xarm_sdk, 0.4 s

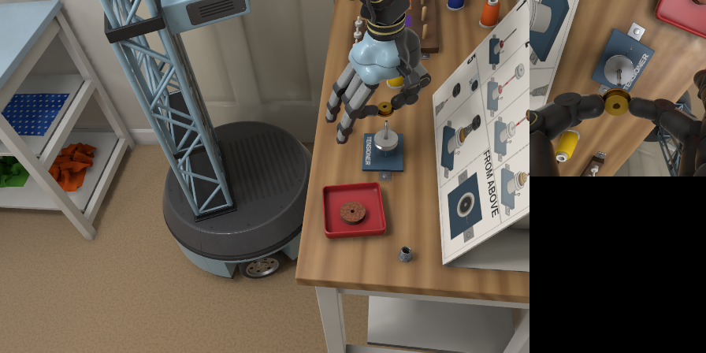R 340 -552 111, 0 0 -100, -100 -3 0, 25, tips 0 -26 158, 30 95 176, 0 22 160, -30 95 176. Camera 74 -1185 767, 1 65 -76, 96 -22 -17
arm.set_servo_cartesian([340.3, -551.6, 110.7, -179.7, 0.2, -88.3])
arm.set_gripper_position(139)
arm.move_thumb(0.0, -26.3, 158.0)
arm.move_index(30.3, 94.8, 176.4)
arm.move_middle(0.0, 21.9, 160.0)
arm.move_ring(-30.3, 94.9, 176.0)

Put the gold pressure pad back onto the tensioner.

arm.set_servo_cartesian([339.8, -556.3, 107.2, -179.7, 0.1, -88.3])
arm.set_gripper_position(57)
arm.move_thumb(0.0, -19.6, 154.8)
arm.move_index(30.3, 95.2, 176.2)
arm.move_middle(0.0, 11.9, 155.6)
arm.move_ring(-30.3, 95.3, 175.9)
